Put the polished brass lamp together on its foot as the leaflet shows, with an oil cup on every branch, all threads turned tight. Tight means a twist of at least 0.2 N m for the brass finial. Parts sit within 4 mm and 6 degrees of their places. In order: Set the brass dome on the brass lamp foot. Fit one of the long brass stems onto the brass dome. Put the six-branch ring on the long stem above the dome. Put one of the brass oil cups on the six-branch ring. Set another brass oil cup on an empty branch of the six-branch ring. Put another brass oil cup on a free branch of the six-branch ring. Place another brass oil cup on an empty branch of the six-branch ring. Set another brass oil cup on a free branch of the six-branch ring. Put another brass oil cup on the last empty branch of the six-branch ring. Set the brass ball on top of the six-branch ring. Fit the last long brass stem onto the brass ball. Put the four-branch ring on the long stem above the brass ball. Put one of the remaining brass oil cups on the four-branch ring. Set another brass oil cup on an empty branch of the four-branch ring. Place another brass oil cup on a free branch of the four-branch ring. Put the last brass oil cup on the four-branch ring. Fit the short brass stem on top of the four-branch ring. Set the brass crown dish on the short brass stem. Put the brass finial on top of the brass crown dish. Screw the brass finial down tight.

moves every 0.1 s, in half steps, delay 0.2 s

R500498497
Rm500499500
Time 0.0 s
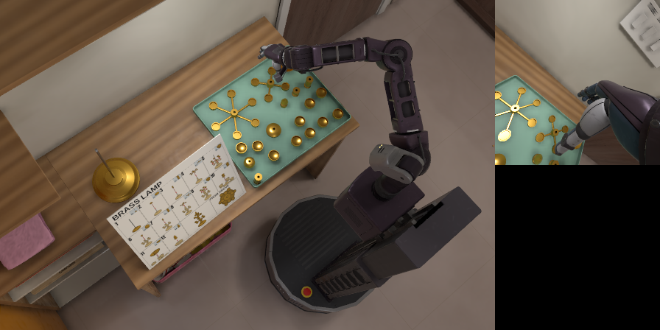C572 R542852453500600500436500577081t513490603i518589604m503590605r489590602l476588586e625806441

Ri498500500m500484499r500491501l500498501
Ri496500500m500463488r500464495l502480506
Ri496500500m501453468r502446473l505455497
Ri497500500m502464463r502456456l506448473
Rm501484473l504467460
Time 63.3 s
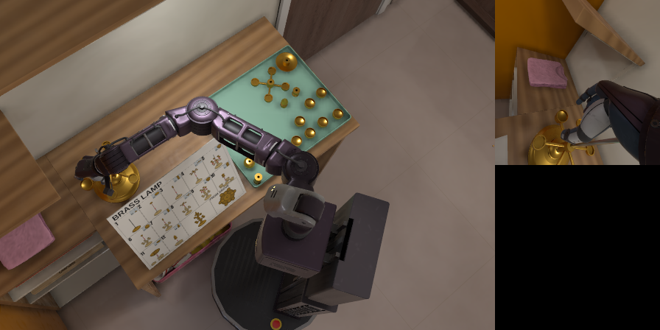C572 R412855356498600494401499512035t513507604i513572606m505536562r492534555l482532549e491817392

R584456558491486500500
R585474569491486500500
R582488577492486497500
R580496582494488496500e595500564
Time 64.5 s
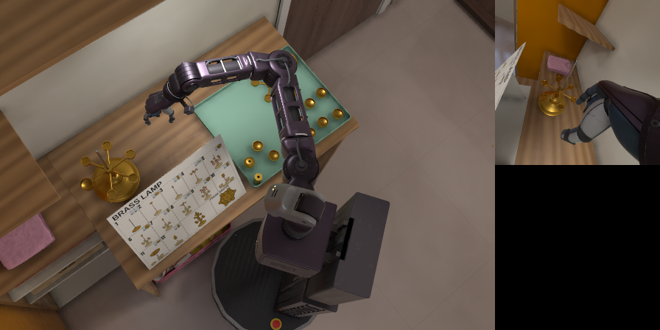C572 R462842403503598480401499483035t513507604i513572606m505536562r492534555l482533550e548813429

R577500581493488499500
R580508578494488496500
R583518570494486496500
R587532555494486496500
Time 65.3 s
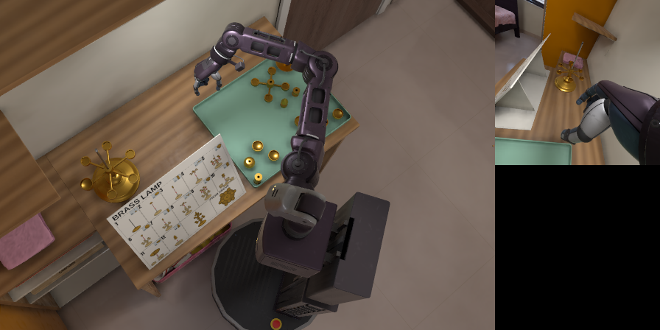C572 R495850429509596472405499467035t513507604i513572606m505536562r492534555l482533550e572811428

R567582469494488496500
R564584462494488496500e529498491
R563586460494488496500e525504493
R561584461495488498500
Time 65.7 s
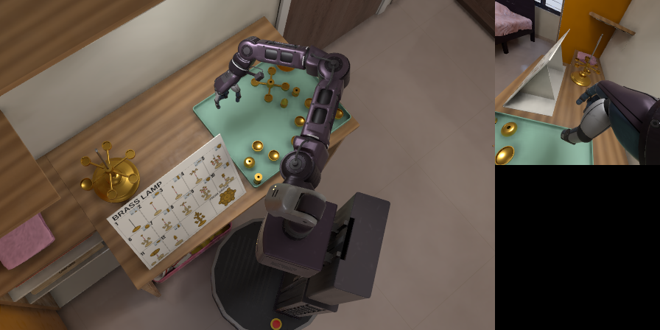C572 R510867425514594469409500459035t513507604i513572606m505536562r492534555l482533550e582808426

R561584461497490497500
R561584461496490495500
R561584461496488495500
R554586464497488497500
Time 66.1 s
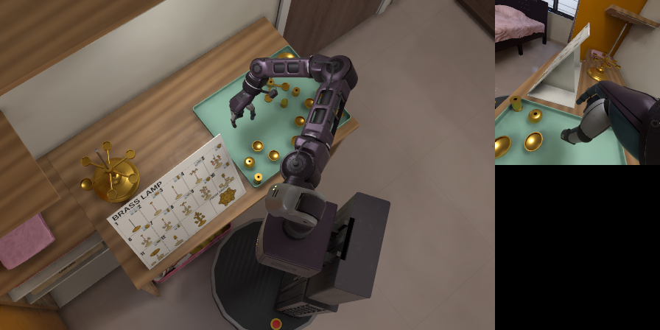C572 R524885417518593467413500451035t513507604i513572606m505536562r492534555l482533550e586809424

R548588467497490497500
R536578477
R516560488499498498500
R505538496
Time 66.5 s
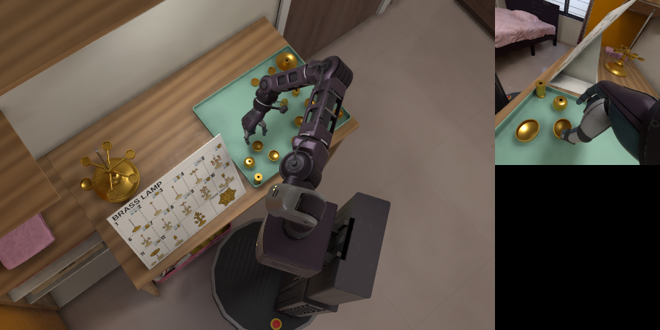C572 R536903411523591465416500445035t513507604i513572606m505536562r492534555l482533550e582812426

R499518498
hold
hold
hold
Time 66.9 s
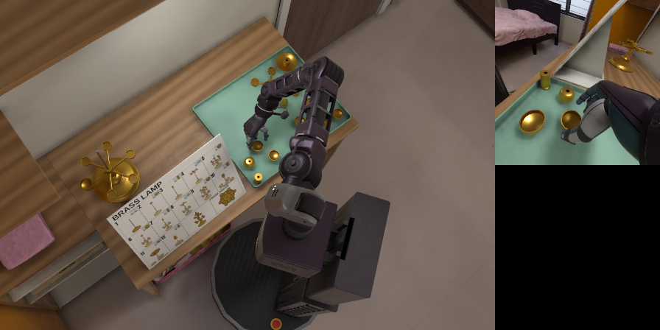C572 R537910410523591465417500445035t513507604i513572606m505536562r492534555l482533550e577816427

hold
hold
R495498498
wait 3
R499512498
